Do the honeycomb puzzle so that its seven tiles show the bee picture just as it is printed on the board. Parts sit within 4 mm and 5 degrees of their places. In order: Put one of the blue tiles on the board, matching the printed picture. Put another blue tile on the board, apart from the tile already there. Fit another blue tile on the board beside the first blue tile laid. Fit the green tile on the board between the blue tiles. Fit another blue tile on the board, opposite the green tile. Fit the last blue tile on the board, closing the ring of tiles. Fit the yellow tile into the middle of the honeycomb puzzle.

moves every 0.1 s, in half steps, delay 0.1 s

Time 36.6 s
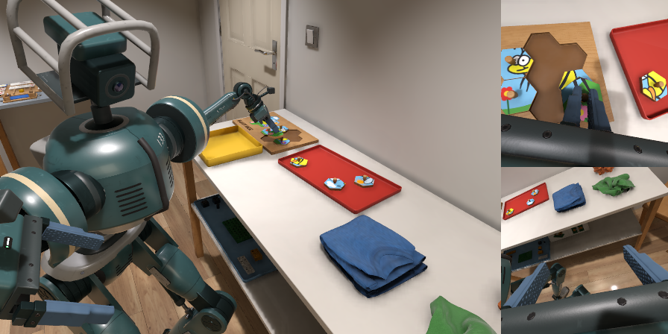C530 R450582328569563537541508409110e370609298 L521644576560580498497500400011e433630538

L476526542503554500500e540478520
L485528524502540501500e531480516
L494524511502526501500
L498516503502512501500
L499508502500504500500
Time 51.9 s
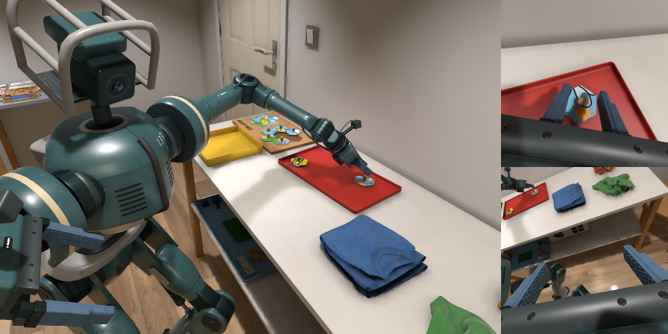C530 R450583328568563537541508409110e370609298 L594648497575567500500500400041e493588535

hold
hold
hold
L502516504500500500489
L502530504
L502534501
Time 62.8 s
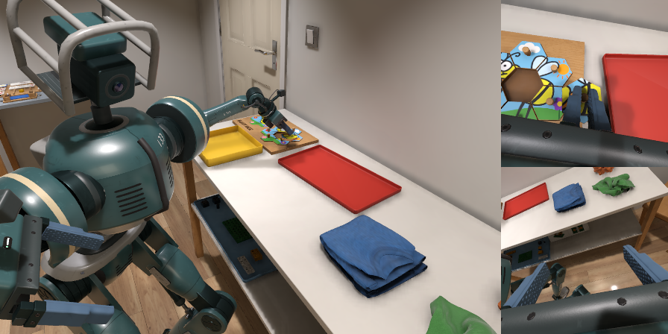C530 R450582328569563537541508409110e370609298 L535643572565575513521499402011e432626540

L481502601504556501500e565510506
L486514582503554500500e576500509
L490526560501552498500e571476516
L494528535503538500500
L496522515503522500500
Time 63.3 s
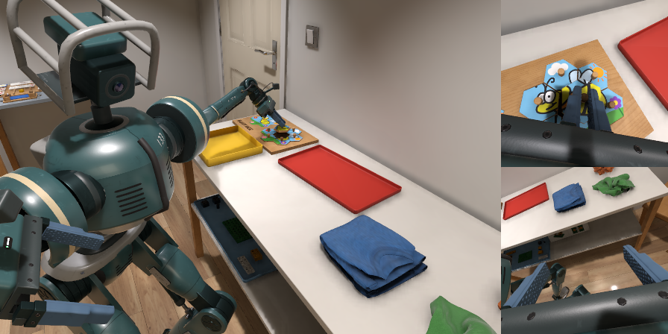C530 R450583328568563537541508409110e370609298 L531647591565574483476499403011e448623544

L498514503502512501500
hold
hold
hold
L500502500
L498506499
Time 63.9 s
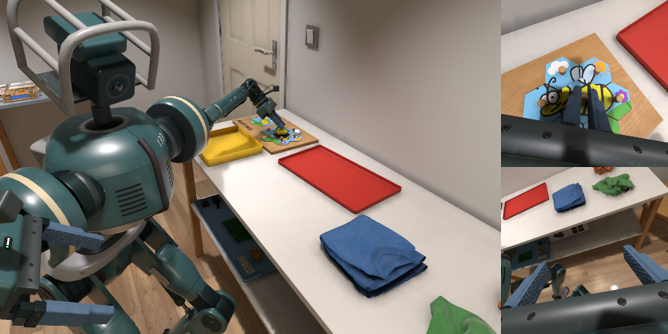C530 R450583328568563537541508409110e370609298 L531649591564574480470500404011e450622544

L498510496
L500512497
L501510498
L500510500
L500510500500498500500
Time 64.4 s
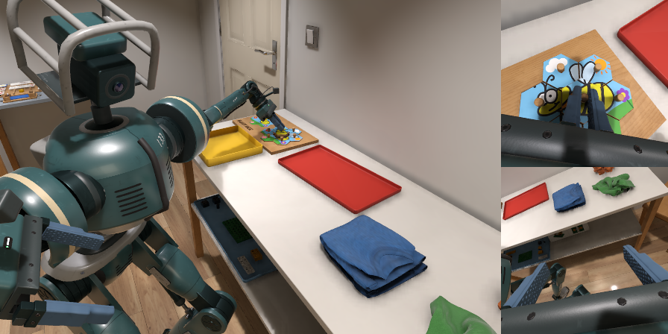C530 R450583328568563537541508409110e370609298 L531652591564574480470500404011e449623543

L499512502
L500512500
L500512500
L500508500
L499506502
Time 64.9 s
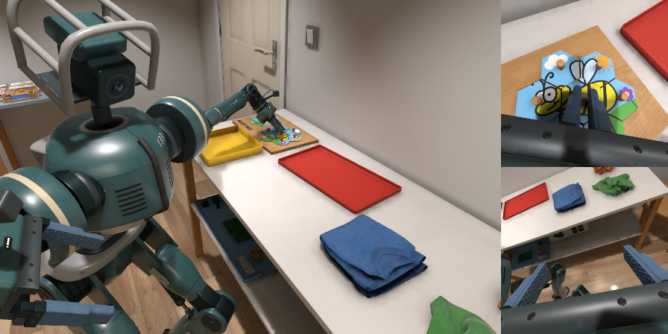C530 R450583328568563537541508409110e370609298 L531655591564574481471500404011e449625543

hold
hold
L500502500500500500512
hold
hold
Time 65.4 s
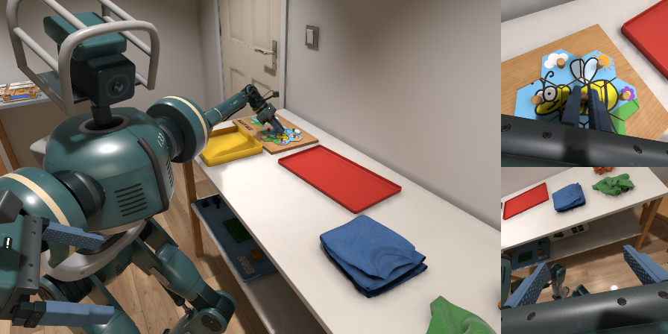C530 R450583328568563537541508409110e370609298 L531655591564574481471500404021e449625543

hold
hold
hold
L500482500500500500518
L500460500
L500438500
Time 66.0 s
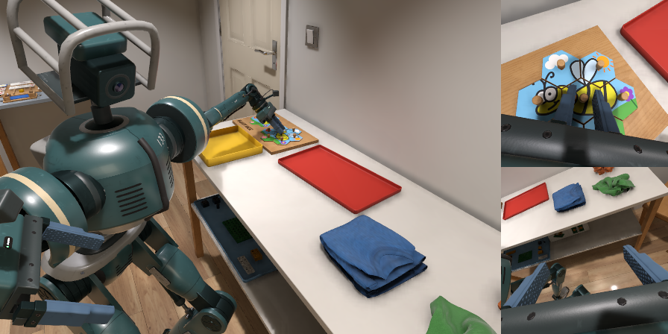C530 R450582328568563537541508409110e370609298 L531651591564574481471500404034e449623544

L500426500
L500420500e518480506
L500420500e524482505
L500424500e520474507
L500432500e514470508
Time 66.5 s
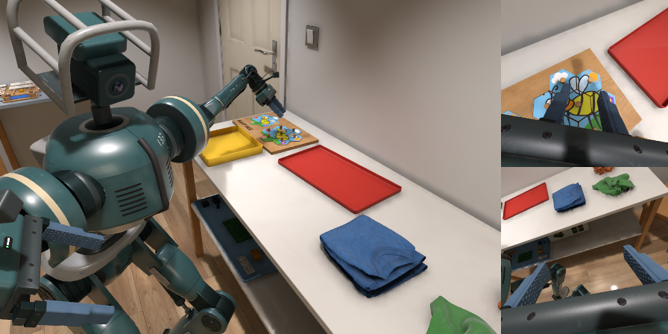C530 R450583328568563537541508409110e370609298 L531632591564574481471500404041e452618545

L500448500
L500466500
L500484500
hold
L500500500
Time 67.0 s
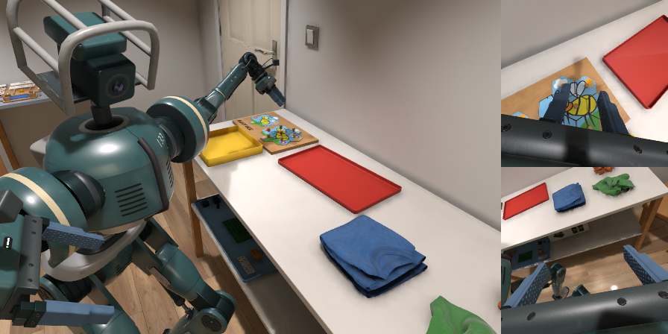C530 R450583328568563537541508409110e370609298 L531622591564574480471499404041e454613547

hold
hold
hold
hold
hold
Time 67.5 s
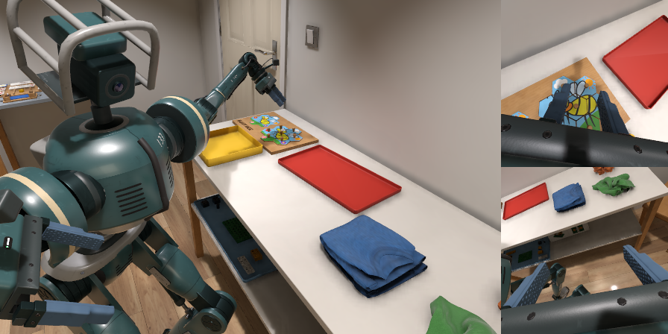C530 R450583328568563537541508409110e370609298 L531622591564574480471500404041e454613547

hold
hold
hold
hold
hold
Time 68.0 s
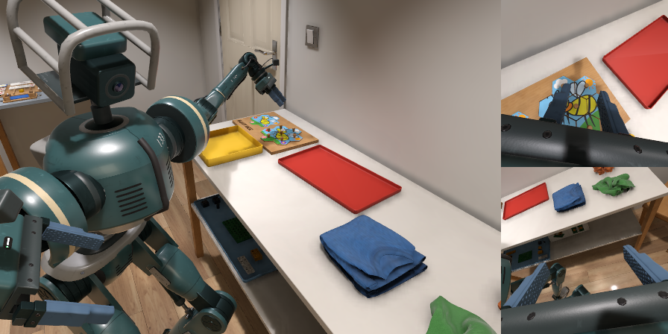C530 R450583328568563537541508409110e370609298 L531622591564574480471500404041e454613547

done
